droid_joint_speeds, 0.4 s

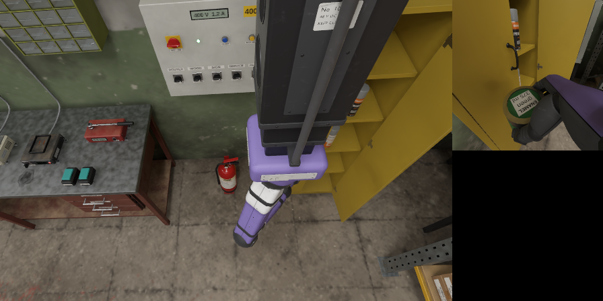R joints 43 -30 125 -6 -43 55, 301 -199 1026, 63 13 -76, 21 -98 1, 74, tips 14 4 123, 20 95 121, 4 91 123, -12 89 119, -28 90 104. Torso joints 477. Base. Camera -349 116 2236, 51 5 -86, -2 -100 -6

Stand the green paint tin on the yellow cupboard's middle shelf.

[-0.02, 0.00, 0.00, 0.02, 0.00, 0.00, 0.37, 0.000, 0.000, 0.000, 0.000, 0.000, 0.000, 0.000, 0.000, 0.000, 0.000, 0.000, 0.000, 0.000, 0.000, 0.000, 0.000, -0.003, -0.314, -0.005]
